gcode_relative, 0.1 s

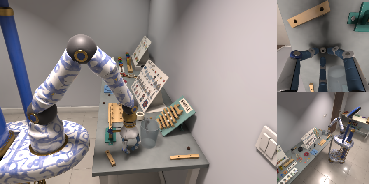R 425 8 31, 0 0 -100, 49 87 0, 26, tips 0 -21 145, 18 10 145, -18 10 145. Base. Camera 340 -676 701, 15 88 -45, 99 -14 5

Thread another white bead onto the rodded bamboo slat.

G91 G1 X0.1 Y0.5 Z-5.7 A0.0 B0.0 C0.0 S24.5
